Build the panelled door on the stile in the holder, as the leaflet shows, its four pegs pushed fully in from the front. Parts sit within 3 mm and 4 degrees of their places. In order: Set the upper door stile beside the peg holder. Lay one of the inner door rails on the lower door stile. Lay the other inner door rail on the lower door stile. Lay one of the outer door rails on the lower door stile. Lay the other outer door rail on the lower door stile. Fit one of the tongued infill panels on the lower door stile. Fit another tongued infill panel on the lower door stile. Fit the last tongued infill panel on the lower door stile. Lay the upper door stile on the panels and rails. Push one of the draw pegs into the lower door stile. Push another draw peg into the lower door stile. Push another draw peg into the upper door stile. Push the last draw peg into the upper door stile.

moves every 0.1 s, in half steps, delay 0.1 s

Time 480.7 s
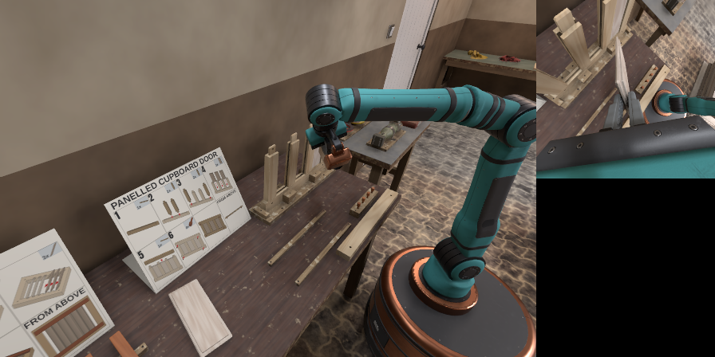C535 R552614457527586544593465512011

R489392588455574543500
R487402580455574543500
R485410572453572543500
R483420562453572543500
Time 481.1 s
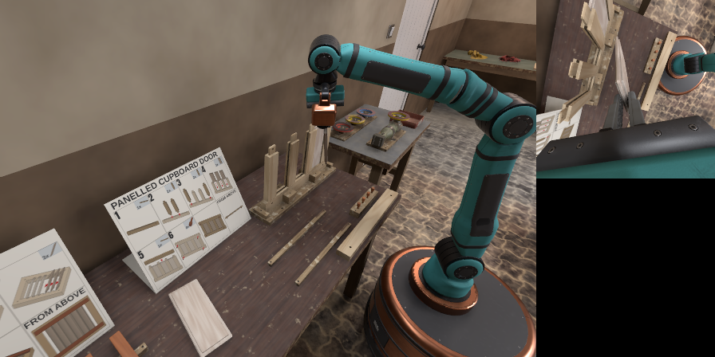C535 R549597471514599508596489476011

R481428556453572543500
R481432554457568541500
R481432556462562538500
R479426568474544526500
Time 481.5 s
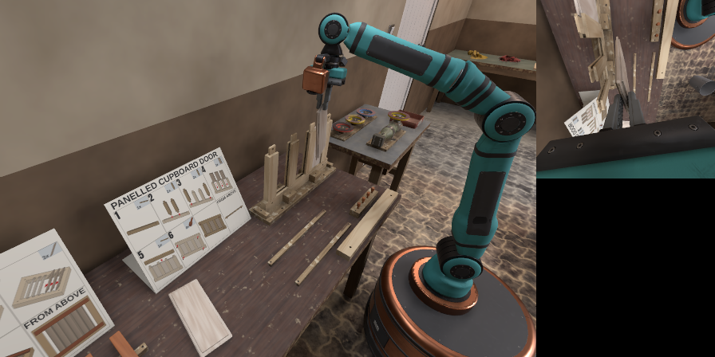C535 R546588478494599486585498447011

R477422580
R469430586
R465442584
R467462566
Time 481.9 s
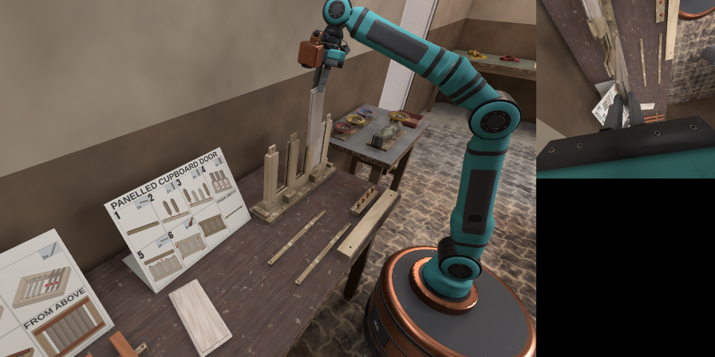C535 R542577490482596479576500435011

R473480546
R482492524
hold
hold
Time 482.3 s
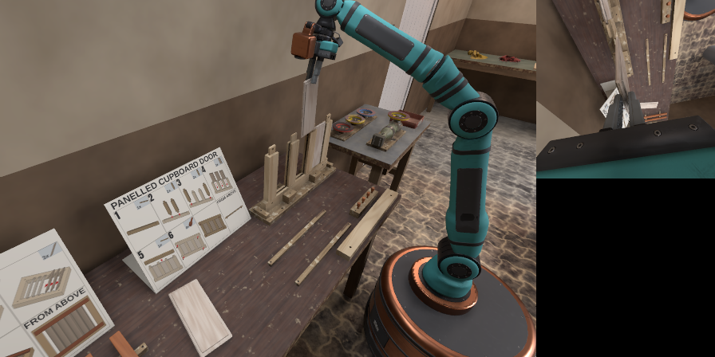C535 R537573497483596479576500435011

R502496502
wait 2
R502496502
R498496504500500502500
R494498506
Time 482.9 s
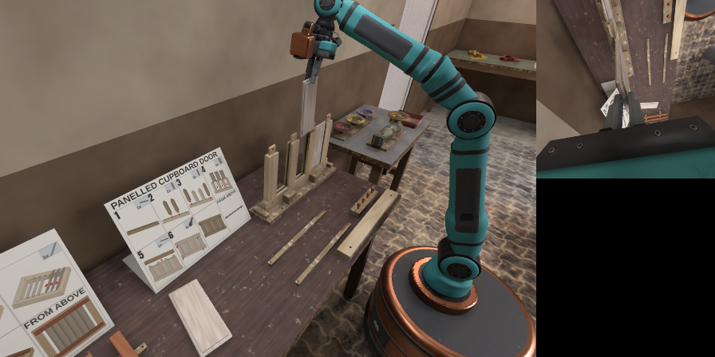C535 R537573498482596479576500435011

R492498508
R490498510
R490498512
R492502510
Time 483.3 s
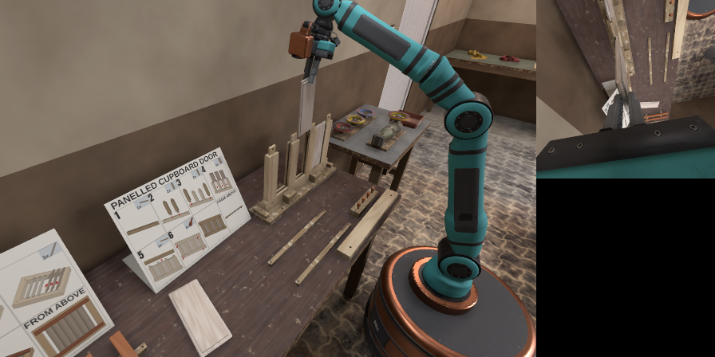C535 R535573499482596479576500435011

R498506508
R502508504
R506510502
R506512502
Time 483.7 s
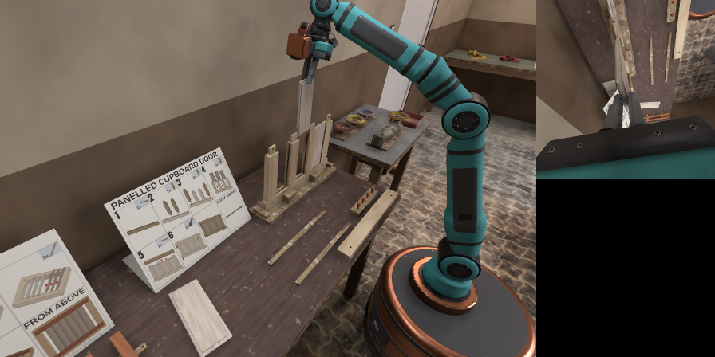C535 R535575500482596479576500435011

R504514502
R504514502
R504512502
R502510500
